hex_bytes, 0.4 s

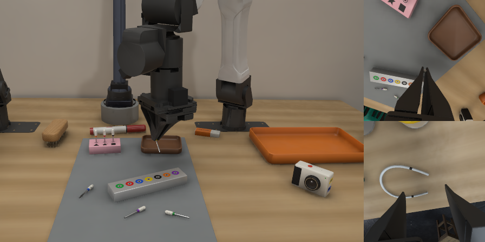R -401 217 464, -3 100 0, 100 3 8, 75. L -40 278 643, 3 100 -3, 84 -1 54, 5. Camera 344, 2 36 93, 100 -5 0

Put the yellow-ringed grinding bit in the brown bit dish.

800800800800800800000A6F9BC8978DD290B94F3B
